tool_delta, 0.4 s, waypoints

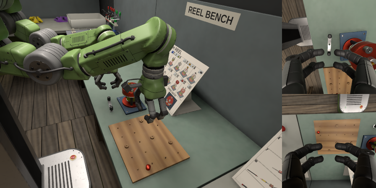R 45 372 416, 0 100 0, -42 0 91, 29, tips 18 -23 131, 18 22 130, -18 22 131, -18 -22 131. L -138 465 709, -1 100 1, 95 0 31, 22, tips 18 19 131, 18 -19 131, -18 -19 131, -18 19 131. Base. Camera 588, 3 57 82, 100 -6 0

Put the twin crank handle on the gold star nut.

R499502500500500500499t500500500i500499499m500499500r500501500 L497502625500499501499t500500500i500500500m500500500r500500500 B500500500
